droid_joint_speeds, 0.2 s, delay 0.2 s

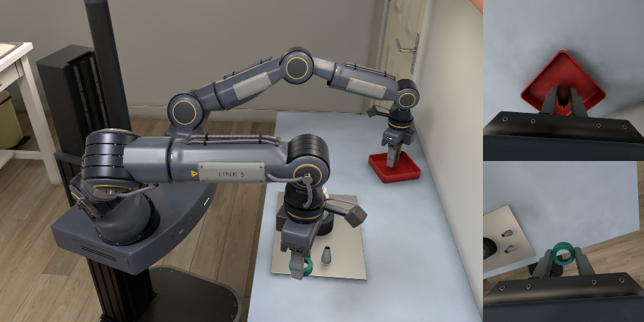R joints 18 40 42 63 -44 92 -164, 565 -253 212, 0 0 -100, 5 -100 0, 40. L joints 16 60 -6 37 -14 76 -31, 637 416 36, 0 0 -100, 26 97 0, 23. Torso joints 474. Base. Camera 734 -828 843, -37 74 -56, 91 42 -3

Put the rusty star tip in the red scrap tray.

[0.00, 0.00, 0.00, 0.00, 0.00, 0.00, 0.00, 0.72, 0.03, 0.01, 0.01, 0.08, 0.01, -0.12, -0.01, 0.58, 0.000, 0.000, 0.000, 0.00]
